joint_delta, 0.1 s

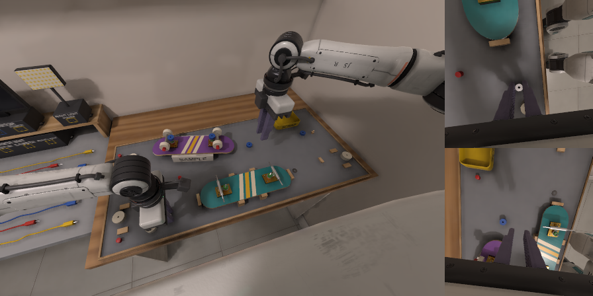R joints 90 52 -91 101 -90 89 -41, 470 -259 946, 0 0 -100, -100 0 0, 22. L joints 75 33 -100 121 69 -81 0, 327 100 825, 0 0 -100, -100 0 0, 17. Torso joints 386. Base. Camera 142 -21 1348, 59 -17 -79, -28 -96 0

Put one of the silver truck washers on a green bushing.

R500500500500500500499500 L518475521499530477515491 B500500500
